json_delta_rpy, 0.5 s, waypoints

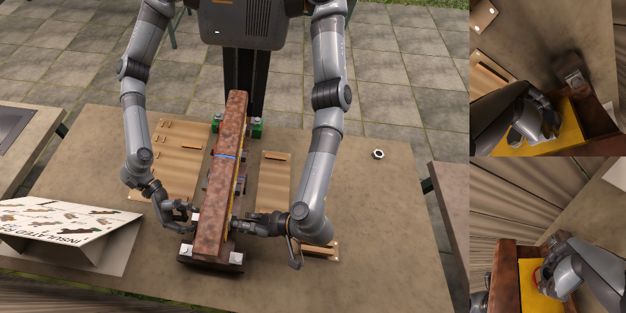R 661 -62 115, 1 100 0, 77 -1 -64, 30, tips 16 24 123, 26 69 124, 6 71 124, -13 40 63. L 660 63 111, -1 -100 -1, 22 -1 98, 30, tips 17 -21 124, 25 -67 125, 6 -67 124, -13 -40 65. Base. Camera 840 87 795, -51 -8 -86, -15 99 0

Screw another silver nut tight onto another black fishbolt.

{"right": {"position": {"x": 0.6, "y": 0.1, "z": -0.3}, "rotation": {"roll": 0.0, "pitch": 24.1, "yaw": 0.0}, "grip": 0.16, "thumb": {"thumb_x": 3.6, "thumb_y": 30.3, "thumb_z": -10.6}, "index": {"index_x": -1.0, "index_y": -15.4, "index_z": -4.6}, "middle": {"middle_x": 0.0, "middle_y": -16.9, "middle_z": -5.9}, "ring": {"ring_x": 0.0, "ring_y": 0.1, "ring_z": -4.1}}, "left": {"position": {"x": 0.5, "y": 0.1, "z": 0.9}, "rotation": {"roll": -0.4, "pitch": -43.2, "yaw": 0.2}, "grip": 0.14, "thumb": {"thumb_x": 2.1, "thumb_y": -33.3, "thumb_z": -11.0}, "index": {"index_x": -1.1, "index_y": 18.0, "index_z": -6.2}, "middle": {"middle_x": 0.0, "middle_y": 16.9, "middle_z": -7.4}, "ring": {"ring_x": -0.1, "ring_y": 0.0, "ring_z": -5.8}}, "base": {"forward": 0.1, "left": 0.0, "turn_left": 0.0}}
